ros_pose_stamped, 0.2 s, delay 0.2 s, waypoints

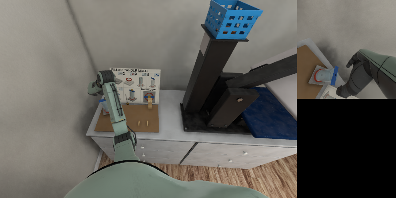R 750 8 223, 38 -24 -90, 47 88 -3, 51, tips 20 5 149, 19 99 150, 8 52 90, -14 48 79. Base. Camera 100 -35 815, 59 -29 -75, -44 -90 0
pose: {position: {x: 0.7503, y: 0.0084, z: 0.2225}, orientation: {x: 0.233, y: 0.945, z: -0.071, w: 0.216}}
gripper: {position: 0.0509}
thumb: {thumb_x: 0.0196, thumb_y: 0.0055, thumb_z: 0.1489}
index: {index_x: 0.0193, index_y: 0.0989, index_z: 0.1498}
middle: {middle_x: 0.0078, middle_y: 0.0521, middle_z: 0.0896}
ring: {ring_x: -0.0135, ring_y: 0.0483, ring_z: 0.0793}
base: {forward: 0.0000, left: 0.0000, turn_left: 0.000}

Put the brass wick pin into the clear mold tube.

pose: {position: {x: 0.7530, y: 0.0037, z: 0.2337}, orientation: {x: 0.300, y: 0.933, z: -0.076, w: 0.182}}
gripper: {position: 0.0363}
thumb: {thumb_x: 0.0196, thumb_y: 0.0165, thumb_z: 0.1489}
index: {index_x: 0.0193, index_y: 0.0879, index_z: 0.1498}
middle: {middle_x: 0.0078, middle_y: 0.0521, middle_z: 0.0897}
ring: {ring_x: -0.0136, ring_y: 0.0483, ring_z: 0.0790}
base: {forward: 0.0002, left: 0.0000, turn_left: -0.001}
